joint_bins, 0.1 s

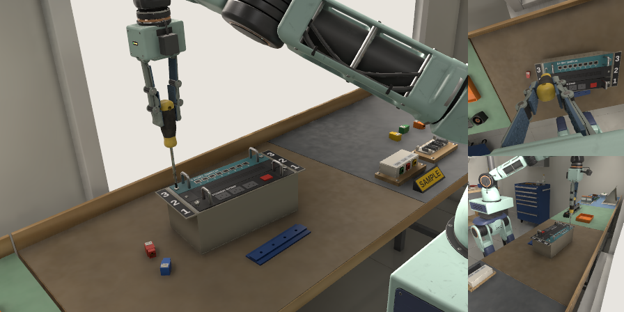R joints -32 62 -65 49 54 92 168, 667 109 286, 0 1 -100, 1 -100 -1, 31. Torso joints 452. Base. Camera -154 602 639, 70 -57 -44, -65 -76 -6

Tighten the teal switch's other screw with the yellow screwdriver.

125 137 104 130 151 137 131 0 128 128 128 128
